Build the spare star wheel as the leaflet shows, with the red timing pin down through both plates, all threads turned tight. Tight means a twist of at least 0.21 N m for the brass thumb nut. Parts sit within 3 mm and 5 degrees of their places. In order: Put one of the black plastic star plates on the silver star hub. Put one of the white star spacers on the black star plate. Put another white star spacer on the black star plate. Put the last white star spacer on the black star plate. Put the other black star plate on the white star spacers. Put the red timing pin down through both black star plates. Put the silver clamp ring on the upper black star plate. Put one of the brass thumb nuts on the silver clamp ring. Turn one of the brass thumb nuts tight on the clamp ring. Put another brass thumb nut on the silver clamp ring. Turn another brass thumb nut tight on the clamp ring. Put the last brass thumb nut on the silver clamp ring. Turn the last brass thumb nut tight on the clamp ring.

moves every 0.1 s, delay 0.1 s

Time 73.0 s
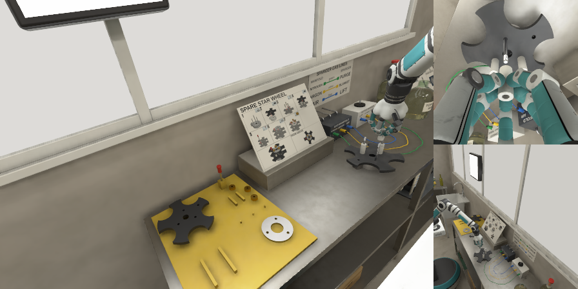C529 R654620448508597523473480594015t500485646i514495646m509512647r491512646l486495647e618511349

R499503498
R500504498
R500504498500500499500
R500504498
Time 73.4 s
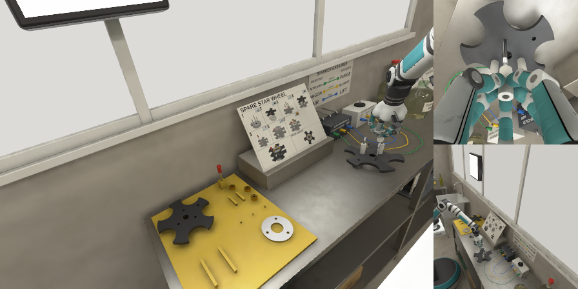C529 R654622448508597523473480594015t500485646i514495646m509512647r491512646l486495647e618512350

R499504498
R499504499
R500504499
R500504499
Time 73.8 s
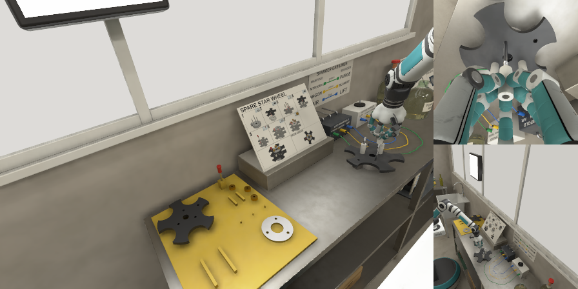C529 R654624448509597523473480594015t500485646i514495646m509512647r491512646l486495647e618512351

R500503498
R500502498
hold
hold
